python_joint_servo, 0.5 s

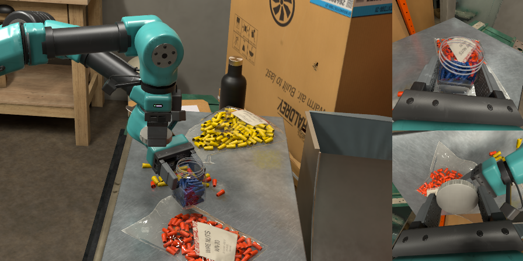R joints -16 44 51 -19 91 -166, 736 -203 228, -1 0 -100, -4 100 0, 66. L joints -21 58 60 77 28 73, 804 -175 100, 51 -82 -25, -85 -52 -3, 63. Camera 764 -1351 893, 4 87 -50, 100 -2 5
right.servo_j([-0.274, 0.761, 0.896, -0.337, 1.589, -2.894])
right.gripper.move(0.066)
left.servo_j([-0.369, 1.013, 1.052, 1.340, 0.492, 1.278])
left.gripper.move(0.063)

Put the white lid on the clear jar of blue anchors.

right.servo_j([-0.291, 0.779, 0.881, -0.338, 1.584, -2.895])
right.gripper.move(0.056)
left.servo_j([-0.355, 0.984, 1.122, 1.323, 0.747, 1.222])
left.gripper.move(0.054)
